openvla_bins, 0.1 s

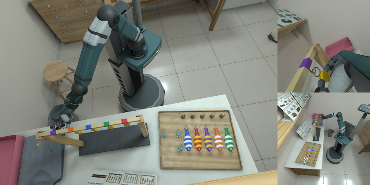R -377 201 753, 12 99 -9, -96 14 26, 13, tips 17 28 106, 17 66 108, 6 45 63. Base. Camera 1908, -10 -40 -91

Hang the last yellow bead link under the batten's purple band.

129 130 130 128 128 128 0 128 128 128 128 128 128 128 128 128 128 128 128
